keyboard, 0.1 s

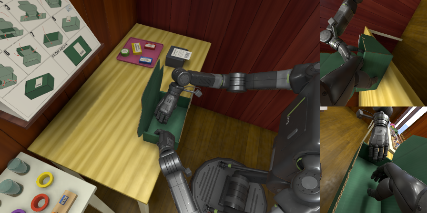R 65 802 505, -5 100 0, -52 -3 -85, 29, tips 15 25 125, 21 69 126, 4 69 126, -12 69 121, -28 72 109. L 27 817 382, -48 81 34, -44 12 -89, 5, tips 15 -42 124, 21 -63 124, 4 -62 124, -13 -61 121, -28 -62 109. Base. Camera 852, 3 81 58, 100 -4 0

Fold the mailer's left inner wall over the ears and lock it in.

R> x1 L> x5 thumb -1 3 2
